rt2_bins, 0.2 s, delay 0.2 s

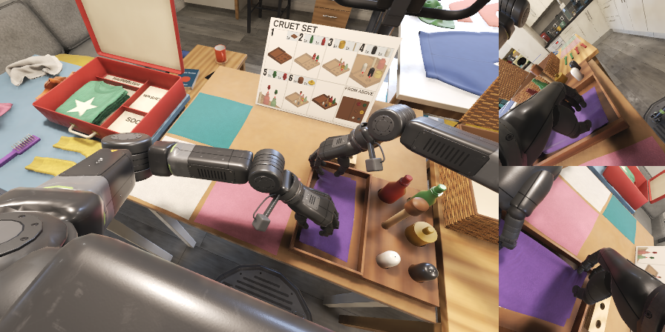R 475 -74 60, -1 -19 -98, 3 98 -19, 36, tips 15 26 124, 21 67 125, 3 86 128, -12 68 122, -28 70 109. L 294 -64 59, -1 -20 -98, 3 98 -20, 27, tips 15 -26 125, 21 -68 125, 4 -67 125, -13 -67 121, -28 -70 110. Base. Head 20 54. Camera 81 25 607, 51 20 -84, 34 -94 -2

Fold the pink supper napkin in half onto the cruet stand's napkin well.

0 126 139 138 134 127 127 94 128 124 128 128 132 128 128 126 128 128 132 128 129 131 128 127 139 138 134 128 128 99 128 133 128 128 123 128 128 123 128 128 123 128 129 125 128 128 128 128 128 128
